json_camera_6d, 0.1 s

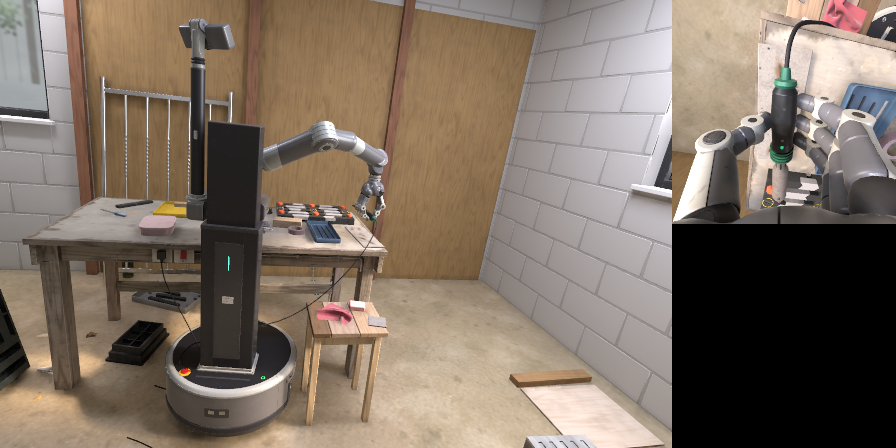R 168 -45 1871, -10 95 28, -94 0 -33, 26, tips 0 -26 175, 30 23 177, 0 23 177, -30 23 177. Base. Camera 600, 11 -95 -28
{"arm": {"position": [0.168, -0.045, 1.871], "rotation": [0.318, 0.299, -0.900, -0.942, -0.005, -0.334], "gripper": 0.026, "thumb": [0.000, -0.026, 0.175], "index": [0.030, 0.023, 0.177], "middle": [0.000, 0.023, 0.177], "ring": [-0.030, 0.023, 0.177]}, "base": [0.000, 0.000, 0.000]}

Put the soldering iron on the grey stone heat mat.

{"arm": {"position": [0.167, -0.046, 1.871], "rotation": [0.318, 0.302, -0.899, -0.942, -0.004, -0.335], "gripper": 0.011, "thumb": [0.000, 0.000, 0.164], "index": [0.030, 0.007, 0.172], "middle": [0.000, 0.013, 0.174], "ring": [-0.030, 0.008, 0.172]}, "base": [0.000, 0.000, 0.000]}
